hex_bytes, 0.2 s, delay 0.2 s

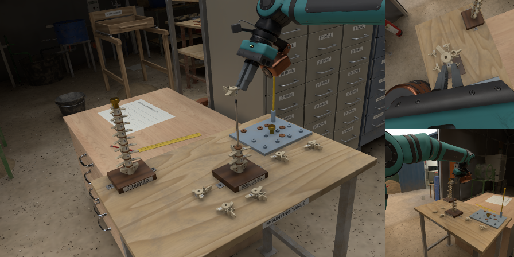R 107 307 889, -48 85 -23, -43 0 90, 10. Camera 605, -4 43 90, 99 10 0

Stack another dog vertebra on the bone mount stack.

7FC80180B80280A827FFF
